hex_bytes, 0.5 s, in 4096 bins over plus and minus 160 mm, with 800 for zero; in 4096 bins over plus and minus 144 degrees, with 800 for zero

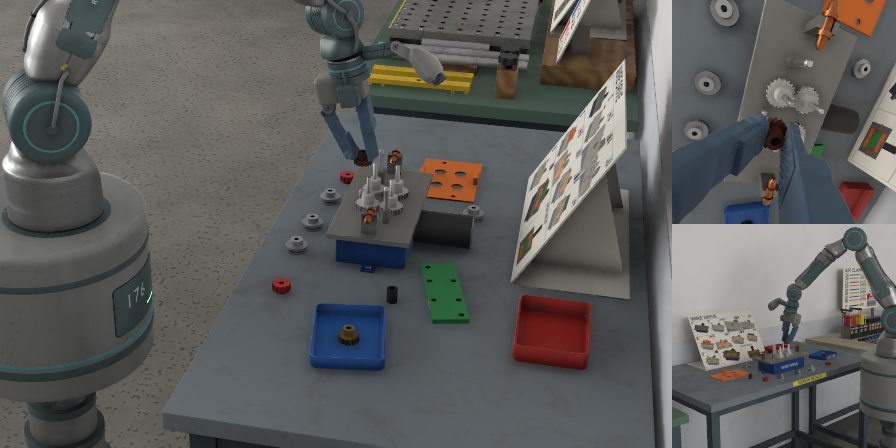R 70 781 1765, 25 97 -6, 94 -26 -20, 17. Base. Camera 941, 1 46 89, 100 -2 0

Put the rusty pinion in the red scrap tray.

576B6687E7FC8067FAFFA800800800
